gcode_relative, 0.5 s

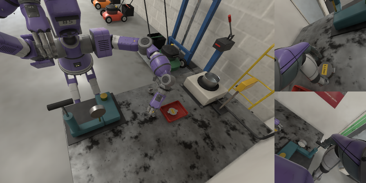R 372 -72 445, -6 0 -100, 100 0 -6, 96, tips 15 -12 123, 21 106 124, 4 106 125, -13 107 122. L 600 350 45, 0 0 -100, -54 84 0, 70, tips 15 -4 124, 24 -89 125, 6 -89 125, -10 -40 66. Camera 931 -7 753, -54 36 -76, 44 89 10

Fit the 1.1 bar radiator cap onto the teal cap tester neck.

T2 G91 G1 X2.3 Y1.5 Z-20.3 A0.0 B0.0 C0.0 S69.0
T2 M100 (thumb) 0.4 -2.1 0.0
T2 M100 (index) 0.0 2.0 0.0
T2 M100 (middle) 0.0 1.4 0.0
